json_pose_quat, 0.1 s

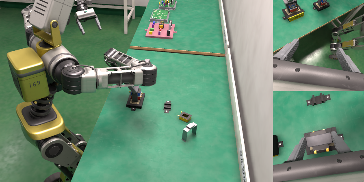R 416 -90 91, 41 -40 -82, -69 -72 0, 64. L 400 355 243, 2 -72 -69, -100 -2 0, 98. Base. Camera -275 -1150 972, 45 68 -58, 84 -55 0
{"right": {"position": [0.416, -0.090, 0.091], "rotation": [0.113, 0.885, -0.354, 0.279], "gripper": 0.064}, "left": {"position": [0.400, 0.355, 0.243], "rotation": [0.274, 0.657, -0.644, 0.281], "gripper": 0.098}, "base": [0.000, 0.000, 0.000]}

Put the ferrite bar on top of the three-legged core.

{"right": {"position": [0.417, -0.090, 0.090], "gripper": 0.056}}
